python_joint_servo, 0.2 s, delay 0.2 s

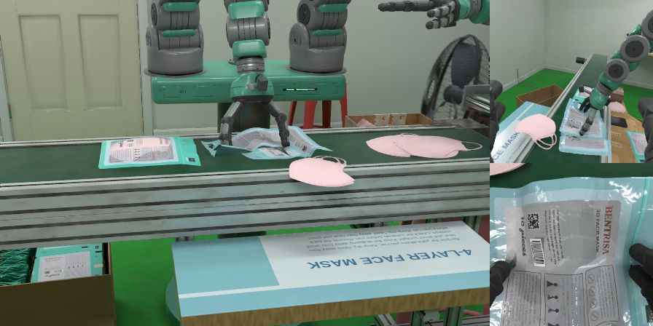R joints -14 9 -9 30 42 5 64, 598 -63 820, 34 3 -94, 19 -98 4, 116, tips 0 -69 145, 12 64 147, -12 65 146. L joints 18 11 28 23 30 29 -29, 577 257 1088, 30 -95 -7, -95 -30 6, 126, tips 0 75 145, 12 -74 147, -12 -74 147. Camera 1744 -261 1219, -92 14 -36, 15 99 2
right.servo_j([-0.237, 0.164, -0.163, 0.526, 0.735, 0.083, 1.121])
right.gripper.move(0.116)
right.move_thumb(0.000, -0.069, 0.145)
right.move_index(0.012, 0.064, 0.147)
right.move_middle(-0.012, 0.065, 0.146)
left.servo_j([0.309, 0.186, 0.495, 0.398, 0.520, 0.506, -0.512])
left.gripper.move(0.126)
left.move_thumb(0.000, 0.075, 0.145)
left.move_index(0.012, -0.074, 0.147)
left.move_middle(-0.012, -0.074, 0.147)

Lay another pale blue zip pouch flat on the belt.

right.servo_j([-0.238, 0.164, -0.162, 0.526, 0.736, 0.084, 1.122])
right.gripper.move(0.125)
right.move_thumb(0.000, -0.073, 0.145)
right.move_index(0.012, 0.067, 0.147)
right.move_middle(-0.012, 0.071, 0.146)
